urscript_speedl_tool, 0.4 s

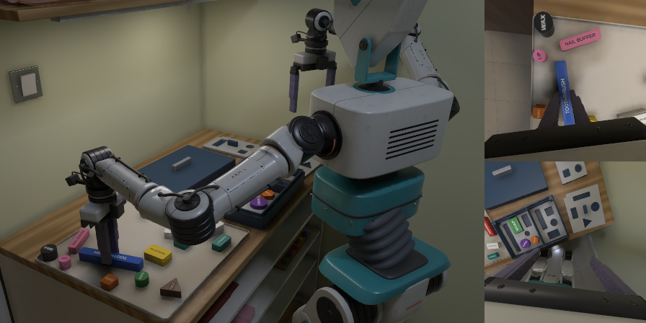R 226 429 1347, 0 100 0, 85 0 52, 128. L -317 692 908, 0 100 0, 25 0 97, 25. Base. Camera 1523, 1 42 91, 100 -2 0

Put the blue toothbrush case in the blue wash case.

speedl(in_tool([0.000, 0.000, 0.000, 0.00, 0.00, 0.00]), a=5) # right
rq_move(0) # right
speedl(in_tool([-0.012, 0.016, -0.102, 0.00, 0.00, 0.03]), a=5) # left
rq_move(216) # left
set_base([0.000, 0.000, 0.000])
